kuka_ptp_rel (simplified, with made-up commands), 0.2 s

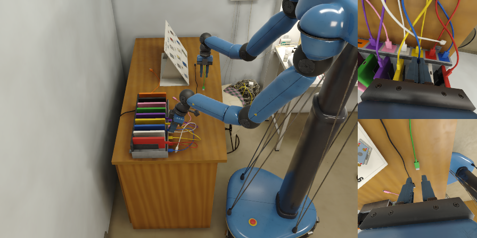R joints 40 26 61 11 -98 -134, 467 -482 850, -2 26 -97, -100 -8 0, 23. L joints -27 19 69 -13 -73 39, 577 14 842, 34 6 -94, -18 98 0, 6. Torso joints 762. Base. Camera 342 1067 1915, 13 -72 -68, -99 -17 -1

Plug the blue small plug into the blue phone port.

R: PTP_REL {A1 -0.10, A2 0.16, A3 -0.34, A4 -0.04, A5 0.15, A6 0.07}
L: PTP_REL {A1 0.27, A2 0.48, A3 -0.97, A4 -0.16, A5 0.96, A6 -0.07}
L: GRIP(0.0)
